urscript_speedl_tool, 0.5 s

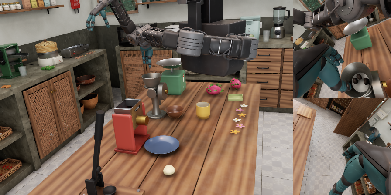R -295 167 1679, 0 100 0, -78 0 -63, 96, tips 15 -12 123, 21 106 124, 4 106 125, -13 107 122. L -18 380 1544, 0 100 7, 6 7 -100, 61, tips 15 -9 124, 21 -85 126, 4 -84 125, -13 -84 122. Base. Camera 1548, -3 35 93, 100 9 0

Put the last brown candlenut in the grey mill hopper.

speedl(in_tool([0.000, 0.000, 0.000, 0.00, 0.00, 0.00]), a=5) # right
rq_move(0) # right
set_thumb([0.000, 0.000, 0.000]) # right
set_index([0.000, 0.000, 0.000]) # right
set_middle([0.000, 0.000, 0.000]) # right
set_ring([0.000, 0.000, 0.000]) # right
speedl(in_tool([-0.099, 0.037, -0.094, 0.00, 0.00, 0.00]), a=5) # left
rq_move(90) # left
set_thumb([0.000, 0.000, 0.000]) # left
set_index([0.000, 0.000, 0.000]) # left
set_middle([0.000, 0.000, 0.000]) # left
set_ring([0.000, 0.000, 0.000]) # left
set_base([0.000, 0.000, 0.000])
